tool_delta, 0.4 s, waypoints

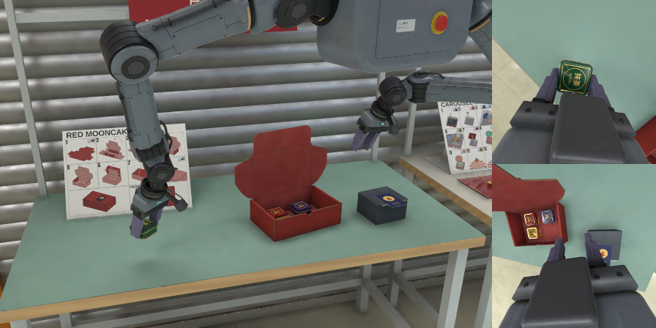R 362 529 1458, -32 91 27, 85 15 51, 41. L -286 658 1170, -29 94 19, 55 0 84, 57. Base. Camera 775, 0 37 93, 100 1 0

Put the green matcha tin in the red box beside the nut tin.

R500500500 L429619475495500515490 B500500500
